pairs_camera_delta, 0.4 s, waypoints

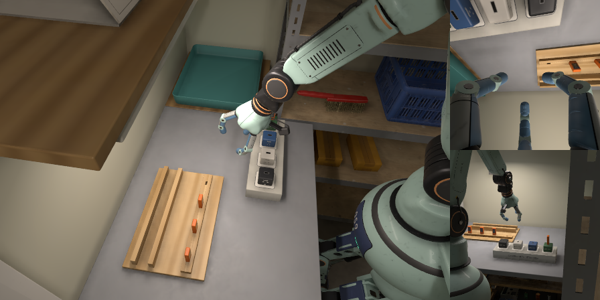R 35 -37 839, -37 46 81, -70 43 -56, 66, tips 0 -41 146, 36 20 146, -36 20 146. Base. Camera 1597, 2 -65 -76

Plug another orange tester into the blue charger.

position x=-70 y=+77 z=-45 rotation rx=-0.7 ry=-5.9 rz=-27.6 grip=+1 thumb thumb_x=+0 thumb_y=+0 thumb_z=+0 index index_x=+0 index_y=+0 index_z=+0 middle middle_x=-1 middle_y=+1 middle_z=+0
